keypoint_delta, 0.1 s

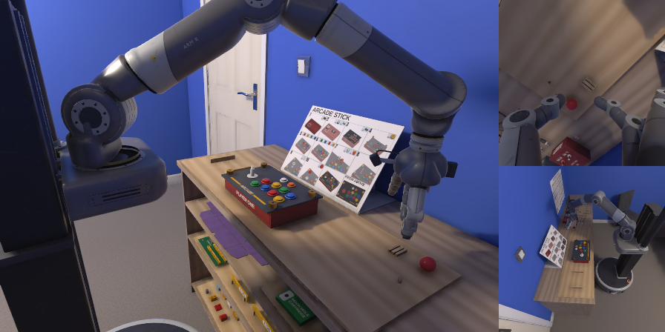R 367 363 595, -1 100 1, 39 -1 92, 50, tips 0 -41 176, 30 124 157, 0 33 178, -30 121 160. Base. Camera 477, 0 36 93, 100 -1 0

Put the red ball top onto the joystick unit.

R531516467508500502494500497t500501500i500501500m500499500r500503496
